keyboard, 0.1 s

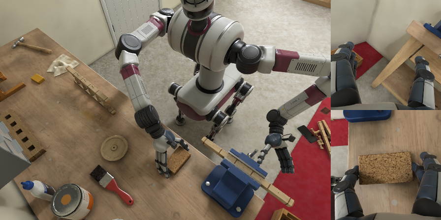R 1 804 289, 45 79 -42, -67 -2 -74, 107, tips 0 -64 145, 23 78 145, 0 60 147, -23 79 144. L 440 906 289, -26 20 -94, -91 -37 18, 126, tips 0 76 145, 23 -74 147, 0 -75 147, -23 -74 147. Camera 1629, -5 83 56, 100 6 0

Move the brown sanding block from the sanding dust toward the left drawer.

R> z5 thumb 0 -1 0 middle 0 1 0
